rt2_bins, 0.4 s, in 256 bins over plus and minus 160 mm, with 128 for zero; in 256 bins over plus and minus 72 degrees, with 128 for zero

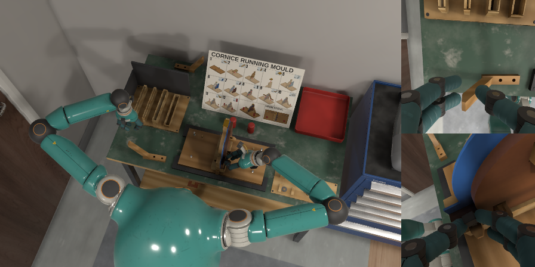R 379 -126 112, 2 70 -71, 92 -29 -26, 15, tips 0 -9 145, 12 15 145, -12 30 146. L 396 303 177, 0 0 -100, 2 -100 0, 16, tips 0 17 146, 12 -16 147, -12 -16 147. Base. Camera -263 -248 1718, 41 15 -90, 28 -96 -3

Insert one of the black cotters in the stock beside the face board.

0 128 128 127 128 128 128 255 128 125 128 128 131 129 128 128 128 128 128 128 128 128 128 225 128 128 128 128 128 128 128 128 128 128 128 128
